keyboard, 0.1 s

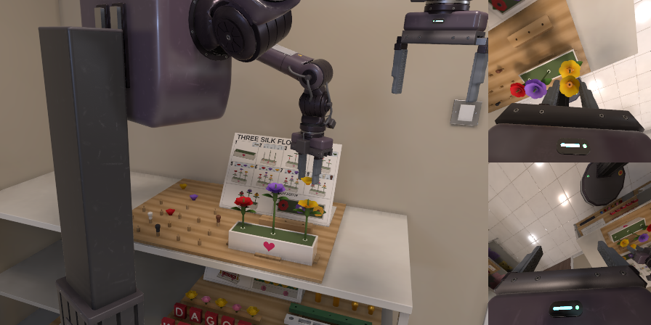R 314 66 659, 0 100 0, -70 0 71, 110. L 191 355 1043, 0 100 0, 65 0 -76, 39. Base. Camera 622, 1 29 96, 100 -3 0

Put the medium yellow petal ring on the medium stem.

L> d1 f3 w1 x1
